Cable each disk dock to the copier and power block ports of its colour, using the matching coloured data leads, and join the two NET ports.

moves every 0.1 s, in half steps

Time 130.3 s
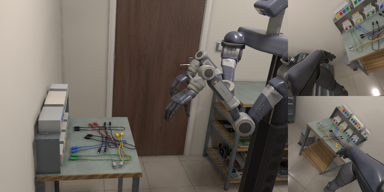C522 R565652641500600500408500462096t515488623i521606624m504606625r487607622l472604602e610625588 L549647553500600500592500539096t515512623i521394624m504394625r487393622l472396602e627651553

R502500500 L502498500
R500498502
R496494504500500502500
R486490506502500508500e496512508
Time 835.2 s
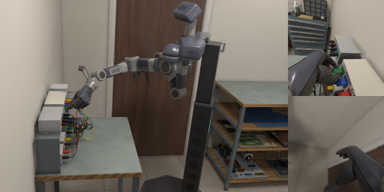C522 R507683780500600500404500529096t515488623i521606624m504606625r487607622l472604602e575686742 L416661590429566477470501595001t515463624i515438625m507455563r490457556l478458551e490626690

L487504501t508465482
L487504501
L485502501
L485500501
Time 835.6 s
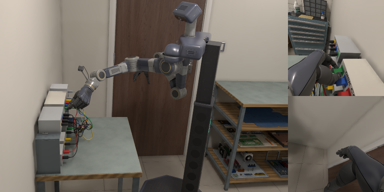C522 R507683780500600500404500529096t515488623i521606624m504606625r487607622l472604602e575686742 L415662590429567477470501595001t515462624i515437625m507455563r490457556l478458551e490627690

L485502501
L485504501501502503500
L484504503
L484504503
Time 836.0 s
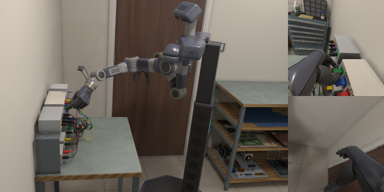C522 R507683780500600500404500529096t515488623i521606624m504606625r487607622l472604602e575686742 L415661590429566477469500595001t515462624i515437625m507455563r490457556l478458551e490627689

hold
hold
L505502498t507470485i507534483
L525502494t506473488i506531486
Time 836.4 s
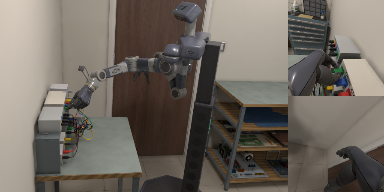C522 R507683780500600500404500529096t515488623i521606624m504606625r487607622l472604602e575686742 L416661590428566477470500595001t516463624i515438625m507455563r490457556l478458551e490626690

L528502493t505474489i506529487
L527498495t504475489i505527488
Lt502475489i504525489
Lt501475490i505524490
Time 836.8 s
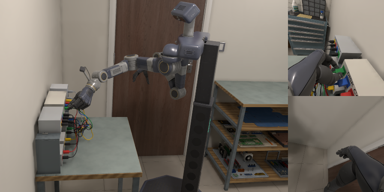C522 R506683780500600500404500529096t515488623i521606624m504606625r487607622l472604602e575686742 L417662589428566478471500596003t519465625i519439625m507455563r490457556l478458551e491624691

Lt499476490
Li502523490
hold
Lt500469486i505527487
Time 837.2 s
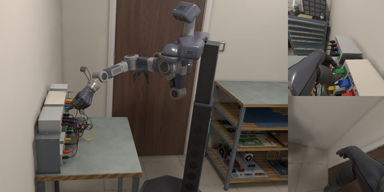C522 R506683780500600500404500529096t515488623i521606624m504606625r487607622l472604602e575686742 L418662589428566478471500596003t519466625i517439625m507455563r490457556l478458551e491624691

L509498499t501464482i505533482
L502498501
L497498501t502464482
L496498500
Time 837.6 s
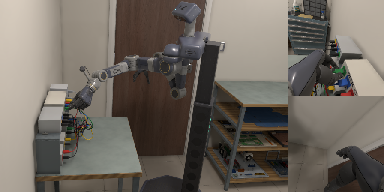C522 R507683780500600500404500529096t515488623i521606624m504606625r487607622l472604602e575686742 L417662589428566478470500596002t517465625i516439625m507455563r490457556l478458551e491624691

L492500499t502468486i506530486l500500499
L489502500t500476491i504522491m500500499r500499499
L487502501t501475490i504524490
L485502501t502472487i505528487
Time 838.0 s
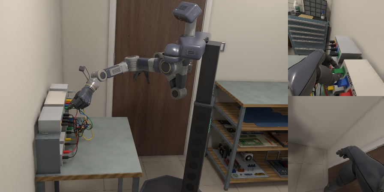C522 R507683780500600500404500529096t515488623i521606624m504606625r487607622l472604602e575686742 L416662589428566477470500595002t515464624i517439625m507455562r490456555l478458550e490625690

L485502501t504469485i505532484
Lt507468483i501530483m500500501r500501500
L491508501i503532483
L490510503
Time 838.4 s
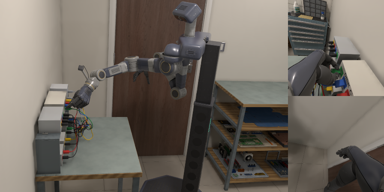C522 R507683780500600500404500529096t515488623i521606624m504606625r487607622l472604602e575686742 L415660589428565476470501595000t509460623i517441625m507455563r490457555l478458550e490626690

Li505532482
L491512501
hold
hold
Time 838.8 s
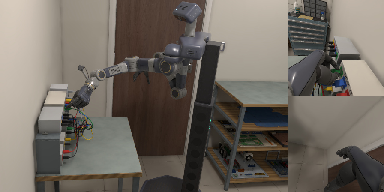C522 R507683780500600500404500529096t515488623i521606624m504606625r487607622l472604602e575686742 L415660589428565476470501595000t509459622i517441625m507455563r490457555l478458550e490626689

L498506499t508480492i503523490
L503500497503504499500t502495498i500506498
L508500496503506499500t501501500i501499500
L510500497503508499500t502502500i501497500
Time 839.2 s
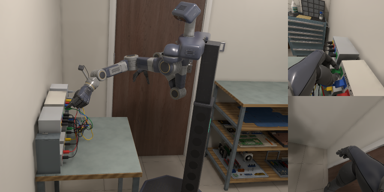C522 R506683780500600500404500529096t515488623i521606624m504606625r487607622l472604602e575686742 L415660589428566479473501596000t508462622i517440625m507455563r490457555l478458550e490624690

L511502498503510499500t501503500i500496500
L516504497502510501500t501507500i500493500m500500501r500500501l500500501
L514508497t504508501i499492500m500501505r500502504l501502503
L507508498500504500500t505507502i498493501m500501506r500503505l501503504
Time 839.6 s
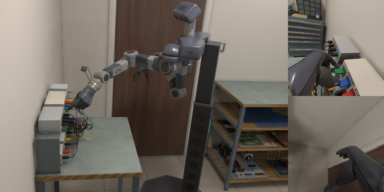C522 R507683780500600500404500529096t515488623i521606624m504606625r487607622l472604602e575686742 L417661589427566484478500598009t511468623i517433625m507456566r490458558l478459552e489618690

L503504499500502500500i498497500m500500506r500502506l501501504
Lt504503501i499502500m499500506l500501503
Lt504504501i500504500m499501505r500500502l500500502
Lr500500502l500500502
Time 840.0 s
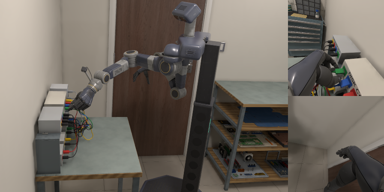C522 R506683780500600500404500529096t515488623i521606624m504606625r487607622l472604602e575686742 L418662589427566484479500598009t515469624i515433625m506457573r490460562l478461556e489618690

Lt502499501i500503500m500500502r500500504l501500504
Lt499497501i500505500
L500500500t499497500i500505500
Lt499495500i499500500
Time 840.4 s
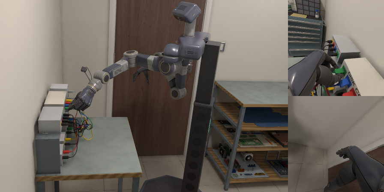C522 R506683780500600500404500529096t515488623i521606624m504606625r487607622l472604602e575686742 L417662589427566484479500598005t515467625i515437626m506456574r490460566l479461560e489618690

Lt500495500
Lt500499500i500502500
Lt501494497i502511497m500500499r500500499l500500499
Lt501488495i503519494m500500497r500500497l500500497
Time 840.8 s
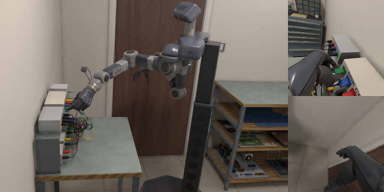C522 R506683780500600500404500529096t515488623i521606624m504606625r487607622l472604602e575686742 L417662589427566484479500598003t516465624i515437626m506456574r490460566l479461559e489618690

L503500499t502481493i504523492
Li503520493m500500497r500500497
Lm500500497r500500497l501499498
L501500503t501481493m500500497r500500497l501499498
L499500502m500500497r500500497l501499498
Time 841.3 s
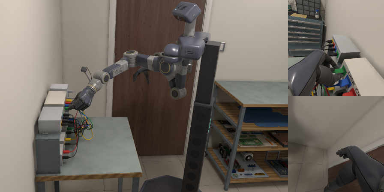C522 R506683780500600500404500529096t515488623i521606624m504606625r487607622l472604602e575686742 L417662589427566484479500598003t516465624i515439625m506456569r490460561l479460556e489618690

Lm500500497r500500497l500500498
hold
Lm500500497r500499497l500500498
hold
Lt502477491i504523491m500500497l500499498
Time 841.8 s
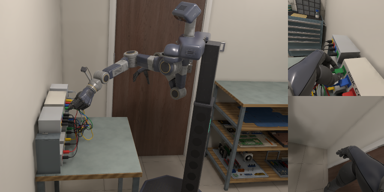C522 R507683780500600500404500529096t515488623i521606624m504606625r487607622l472604602e575686742 L417662589427566484479500598002t515465624i515439625m506456565r491459557l479460552e489618690

L499498502t504467484i507533483m500499498r499499499
L497498501t504466482i507535481
L496498500t504465482i507536481r499499499l500499499
L491498501r500499499
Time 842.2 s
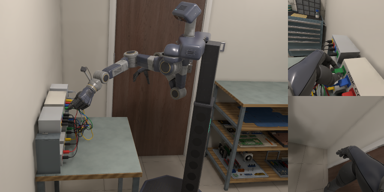C522 R507683780500600500404500529096t515488623i521606624m504606625r487607622l472604602e575686742 L417662589427566484478500598002t515464624i516439625m506455563r490458556l478458551e489619690

L489500500
L487502501
L487502501
L484500503
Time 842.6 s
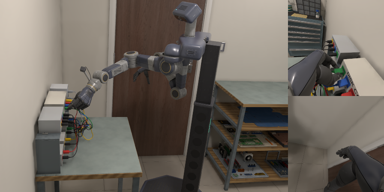C522 R507683780500600500404500529096t515488623i521606624m504606625r487607622l472604602e575686742 L416662589427566483478500598001t513463623i516438626m506455563r490458556l478458551e488619689

L484502503
L484504503t507467483i507537480r500499500
hold
L484502503
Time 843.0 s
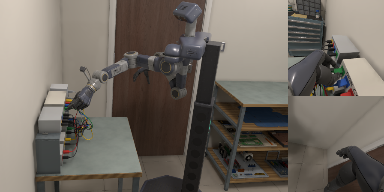C522 R507683780500600500404500529096t515488623i521606624m504606625r487607622l472604602e575686742 L416662589427566483478500598001t513462623i516438626m506455563r490457556l478458551e488620689

Lt508468483
hold
L486502503
hold
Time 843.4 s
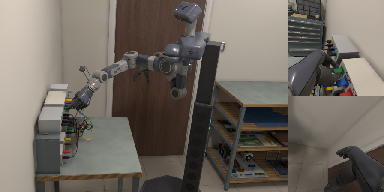C522 R507683780500600500404500529096t515488623i521606624m504606625r487607622l472604602e575686742 L415662589427566483478500598001t513463623i515438626m506455563r490457556l478458551e488620689

hold
L494502500t508470485i507535482
L501500498t508473488i506532485
L504500500t507475489i506530486
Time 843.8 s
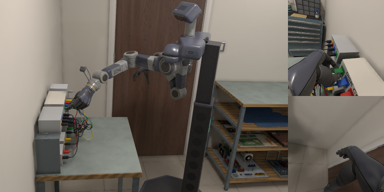C522 R506683780500600500404500529096t515488623i521606624m504606625r487607622l472604602e575686742 L416662589427566484478500598002t515463623i515438626m506455563r490457556l478458551e488619689

L506498500t506476490i505528488
Lt504477491i505527489
Lt504478491i505526489
hold
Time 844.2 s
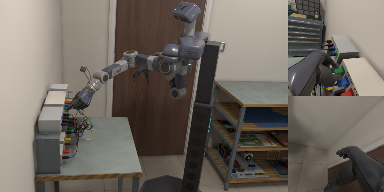C522 R506683780500600500404500529096t515488623i521606624m504606625r487607622l472604602e575686742 L416662589427566484479500598002t516464624i515438626m506455563r490457556l478458551e488618690

Lt504478491i505525490
Lt503483494i503519493
L503498499t501494498i501507498
Lt500501500i500499500
L503498497t500502500i500498500
L504496495t500503500i499497500
L510486497t501503500i500496500
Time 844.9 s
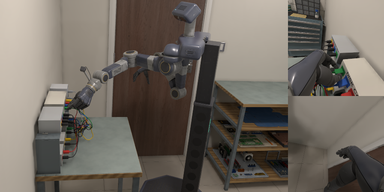C522 R506683780500600500404500529096t515488623i521606624m504606625r487607622l472604602e575686742 L416661589427566484479500598007t516467624i515436626m506455563r490457556l478458551e488618689

L517474500501500498500
L527464501503500492500t500503500i500499500m500500502r500501501l500501501
L537456503502500490500i500501500m500499504r500500503
L543454505502500488500t499502500m500500505r500501504l501502505
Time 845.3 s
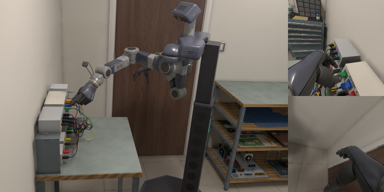C522 R506683780500600500404500529096t515488623i521606624m504606625r487607622l472604602e575686742 L422654589430569485479500598011t516471624i515433626m507455565r490458557l478459551e490612691

L543458505502500488500m500502507r500503504l500501503
L537468505502500488500m500502506r500502506l501501506
L526476503502500488500r500500504
L515486499m500500502r500499504l501501504
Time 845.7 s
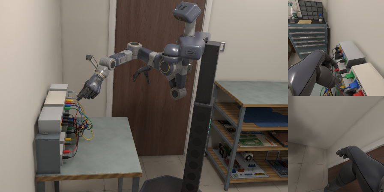C522 R507683780500600500404500529096t515488623i521606624m504606625r487607622l472604602e575686742 L429647590436575486479500598011t516471624i515434626m507457572r490460563l479460556e492605693

Lm500500502r500500502l500500502
hold
Lr500501501
L504498501t499504500i500497499
L516498508501502498500t499512500i500489499
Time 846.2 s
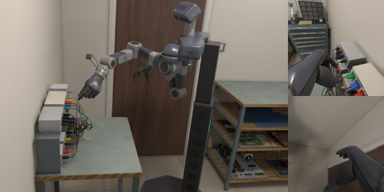C522 R506683780500600500404500529096t515488623i521606624m504606625r487607622l472604602e575686742 L430646590437576486479500598012t515472624i515434626m507457574r490460566l479461559e492605694

L531496516501504496500t500519500i500482500
L546494525501506496500
L558492532500506494500t500509500
L569490538501508492500
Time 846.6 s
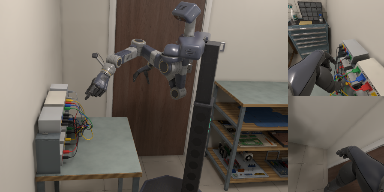C522 R506683780500600500404500529096t515488623i521606624m504606625r487607622l472604602e575686742 L438646595439578489482500598037t515489624i515417626m507457574r490460566l479461559e499601699

L578490542503508492500
L580492544503508492500
L578492544501508492500e572500537
L570492536501508492500e564520534
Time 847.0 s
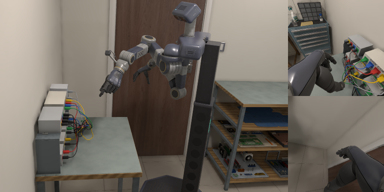C522 R507683780500600500404500529096t515488623i521606624m504606625r487607622l472604602e575686742 L457644606444582494489500599039t515491624i515416626m507457574r490460566l479461559e514597707

L559494530501508492500e555518524
L544496525501506492500e544518518
L532496516e532520512
L517498506501502498500
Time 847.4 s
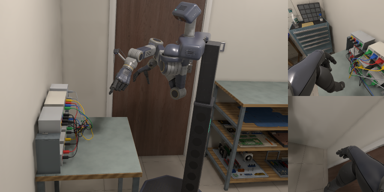C522 R507683780500600500404500529096t515488623i521606624m504606625r487607622l472604602e574686742 L467643612447585496493500600039t515491624i515416626m507457574r490460566l479461559e525601712

hold
hold
hold
L503500499
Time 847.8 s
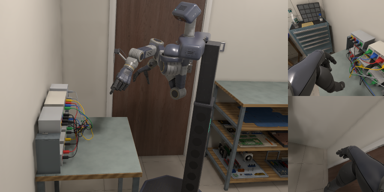C522 R506683780500600500404500529096t515488623i521606624m504606625r487607622l472604602e574686742 L468643613448585497494500600039t515491624i515416626m507457574r490460566l479461559e525601712

hold
hold
hold
hold
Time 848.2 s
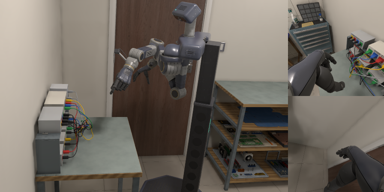C522 R507683780500600500404500529096t515488623i521606624m504606625r487607622l472604602e574686742 L468643613448585497494500600039t515491624i515416626m507457574r490460566l479461559e525601712

hold
hold
hold
hold
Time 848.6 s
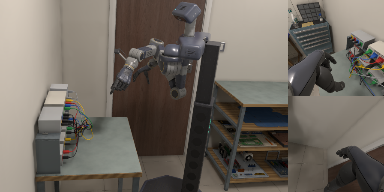C522 R507683780500600500404500529096t515488623i521606624m504606625r487607622l472604602e574686742 L468643613448585497494500600039t515491624i515416626m507457574r490460566l479461559e525601712

hold
hold
hold
hold
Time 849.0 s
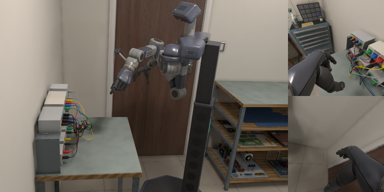C522 R507683780500600500404500529096t515488623i521606624m504606625r487607622l472604602e574686742 L468643613448585497494500600039t515491624i515416626m507457574r490460566l479461559e525601712

done
